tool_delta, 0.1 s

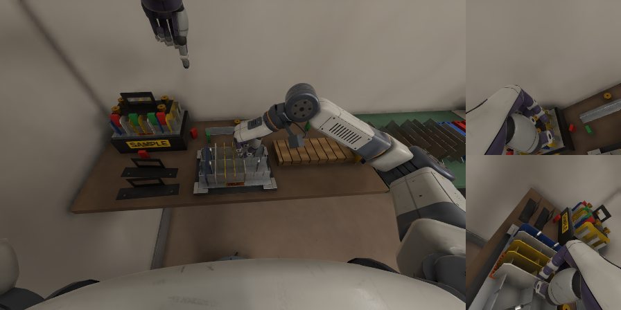R 32 388 312, -10 99 2, -99 -10 6, 0, tips 16 39 124, 17 51 126, 6 45 63, -10 43 56, -22 42 51. L -114 148 412, 0 100 0, 23 0 -97, 4, tips 15 -33 125, 15 -61 125, 6 -44 74, -10 -40 66, -21 -39 60. Base. Head -4 52. Camera 477, 0 78 62, 100 0 0

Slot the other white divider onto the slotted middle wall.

R500500505500500500500t503512496i502488496m500500500r500500500l500500500 L500500500500500500499t500500500i500500500m500500500r500500499l500500500
